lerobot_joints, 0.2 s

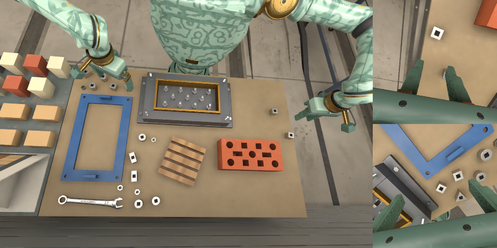R joints 123 62 -108 130 -113 103 -129, 391 -265 138, 0 0 -100, -29 -96 0, 110. L joints 40 90 -28 115 127 -111 -112, 390 448 118, 0 0 -100, 13 -99 0, 38. Torso joints 282. Base. Camera 697 -23 691, -33 5 -94, -15 98 10
{"right_j1.pos": 123.0, "right_j2.pos": 62.2, "right_j3.pos": -108.4, "right_j4.pos": 130.1, "right_j5.pos": -112.9, "right_j6.pos": 102.7, "right_j7.pos": -129.4, "right_grip.pos": 100, "left_j1.pos": 39.9, "left_j2.pos": 89.9, "left_j3.pos": -28.0, "left_j4.pos": 114.8, "left_j5.pos": 127.4, "left_j6.pos": -111.3, "left_j7.pos": -111.6, "left_grip.pos": 35, "t1.pos": 282.1, "forward.pos": 0.0, "left.pos": 0.0, "turn_left.pos": 0.0}

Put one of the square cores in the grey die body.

{"right_j1.pos": 123.0, "right_j2.pos": 62.3, "right_j3.pos": -108.4, "right_j4.pos": 130.2, "right_j5.pos": -112.9, "right_j6.pos": 102.7, "right_j7.pos": -129.4, "right_grip.pos": 100, "left_j1.pos": 39.0, "left_j2.pos": 82.2, "left_j3.pos": -27.3, "left_j4.pos": 109.6, "left_j5.pos": 122.3, "left_j6.pos": -114.5, "left_j7.pos": -116.1, "left_grip.pos": 35, "t1.pos": 282.0, "forward.pos": 0.0, "left.pos": 0.0, "turn_left.pos": 0.0}
